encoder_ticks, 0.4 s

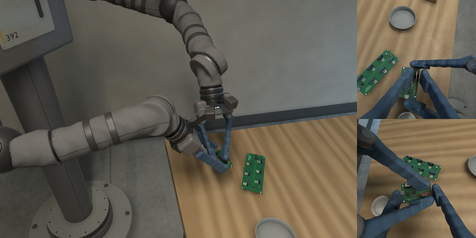R joints 54 12 -60 74 -152 65 -11, 692 68 850, 47 47 -74, 70 -71 0, 68. L joints 75 26 -87 74 -121 62 -12, 702 60 866, 36 -34 -87, -71 -71 -1, 14. Camera 874 -463 1435, -39 67 -63, 86 50 0
2658,2183,1364,2894,317,2790,1922,68,2906,2341,1054,2890,667,2756,1908,14

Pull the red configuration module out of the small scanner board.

2658,2183,1364,2894,317,2790,1922,59,2893,2338,1052,2884,660,2742,1911,14
